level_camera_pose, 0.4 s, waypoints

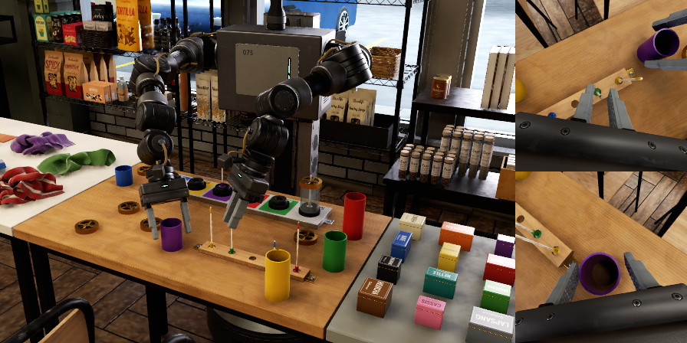R -201 622 1126, 23 82 -53, -92 0 -40, 68. L -58 571 1086, -39 91 -16, -39 0 92, 22. Base. Camera 669, 0 38 92, 100 -1 0
R450656531523582447408500460068 L486643522461591484461500592022 B500500500

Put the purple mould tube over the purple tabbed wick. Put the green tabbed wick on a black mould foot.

R450656531523582448408500460046 L486643522461591484461500592000
